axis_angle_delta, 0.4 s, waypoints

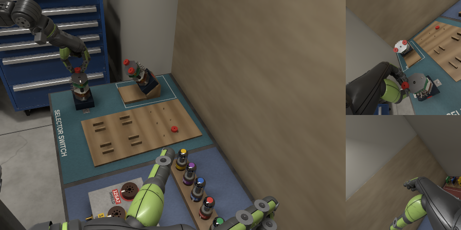R 447 -292 437, 82 55 -14, 57 -82 6, 96, tips 15 -12 123, 21 106 124, 4 106 125, -13 107 122, -28 104 102. L 361 412 127, -1 0 -100, -100 -5 1, 14, tips 16 -33 124, 23 -62 125, 6 -62 125, -10 -43 56, -22 -42 50. Base. Camera 328 -418 684, 32 65 -69, 92 -37 9

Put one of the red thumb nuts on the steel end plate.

right position: 0.0 0.0 0.0
left position: 0.0 0.1 0.0; rotation: 0.00 0.00 -1.00 42.7; gripper: 0.0; thumb: 0.0 -1.2 -0.4; index: -0.1 0.5 -0.2; middle: 0.0 0.5 -0.2; ring: 0.0 0.0 0.0; little: 0.0 0.0 0.0
base: 0.0 0.0 0.0
